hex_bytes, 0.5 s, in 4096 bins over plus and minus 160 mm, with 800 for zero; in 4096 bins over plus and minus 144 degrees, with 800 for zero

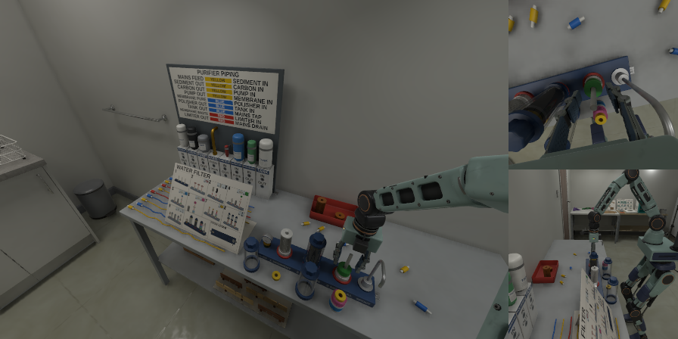R 321 625 370, 0 100 0, 90 0 -44, 57. Base. Camera 741, 0 55 84, 100 0 0

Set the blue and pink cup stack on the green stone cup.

67C7EE4D08008038008C8800800800
